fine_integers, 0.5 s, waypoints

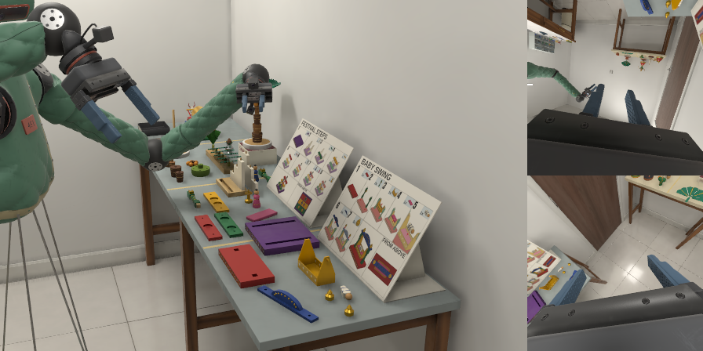R 503 -668 593, 61 -30 -73, -44 -90 0, 110. L 760 135 428, -12 -96 -26, 99 -14 5, 38. Base. Camera 634 -1712 867, 8 94 -33, 100 -9 0
50308,-66767,59346,27078,-6378,10653,11000,76049,13460,42769,15271,12846,-11220,3839,0,0,0

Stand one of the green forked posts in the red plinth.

50322,-66870,59304,27073,-6382,10662,11000,80022,32638,36312,16849,16265,-9346,3838,-5,4,2
